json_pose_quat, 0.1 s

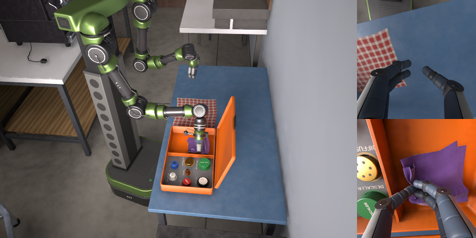R 555 -183 32, 0 0 -100, -28 96 0, 0, tips 0 -10 144, 12 3 146, -12 2 146. L 333 312 132, 0 0 -100, 2 100 0, 22, tips 0 20 146, 12 -19 147, -12 -19 146. Base. Camera 927 -1199 1334, -31 64 -70, 92 39 -5
{"right": {"position": [0.555, -0.183, 0.032], "rotation": [0.001, 0.140, -0.990, -0.002], "gripper": 0.000, "thumb": [0.000, -0.010, 0.144], "index": [0.012, 0.003, 0.146], "middle": [-0.012, 0.002, 0.146]}, "left": {"position": [0.333, 0.312, 0.132], "rotation": [0.002, 0.008, 1.000, 0.001], "gripper": 0.022, "thumb": [0.000, 0.020, 0.146], "index": [0.012, -0.019, 0.147], "middle": [-0.012, -0.019, 0.146]}, "base": [0.000, 0.000, 0.000]}

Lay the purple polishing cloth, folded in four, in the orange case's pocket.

{"right": {"position": [0.555, -0.183, 0.034], "thumb": [0.000, -0.003, 0.140], "index": [0.012, 0.002, 0.143], "middle": [-0.012, 0.000, 0.143]}, "left": {"gripper": 0.041, "thumb": [0.000, 0.031, 0.146], "index": [0.012, -0.031, 0.147], "middle": [-0.012, -0.031, 0.146]}}
